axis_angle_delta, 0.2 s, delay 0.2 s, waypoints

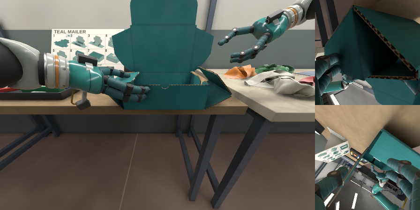R 609 -253 962, 10 86 -50, -81 -22 -54, 66, tips 0 -42 145, 12 41 147, -12 41 147. L 489 69 875, 63 -71 -31, 78 58 26, 92, tips 0 55 145, 12 -54 147, -12 -54 147. Base. Head 0 28. Camera 190 0 963, 88 0 -47, 0 -100 0

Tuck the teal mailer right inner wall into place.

right position: -2.2 -1.1 -1.8; rotation: -0.30 -0.91 0.27 25.5; gripper: 7.7; thumb: 0.0 -0.4 0.1; index: 0.0 0.3 0.0; middle: 0.0 0.3 0.0
left position: 0.0 0.0 -0.4; rotation: 0.01 0.79 -0.61 0.8; gripper: 7.5; thumb: 0.0 -0.7 0.1; index: 0.0 0.1 0.0; middle: 0.0 0.4 0.0
base: 0.0 0.0 0.0
